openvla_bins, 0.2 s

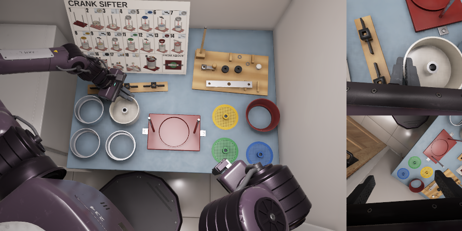R 128 153 568, 0 24 97, -66 -73 18, 110. L -164 -70 1108, 53 40 75, -37 90 -22, 4. Base. Camera 1109, 0 -24 -97

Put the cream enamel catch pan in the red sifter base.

128 128 128 128 128 128 255 141 121 114 128 130 129 0 128 128 128
